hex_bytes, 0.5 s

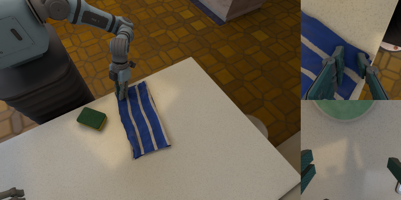R -453 600 -36, 0 100 0, -85 0 -52, 120. L -147 676 421, -11 95 -29, -76 11 65, 25. Camera 678, -1 87 49, 100 1 0

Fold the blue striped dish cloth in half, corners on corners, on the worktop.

80080080080080080000081A8467FE8017EF664A5E
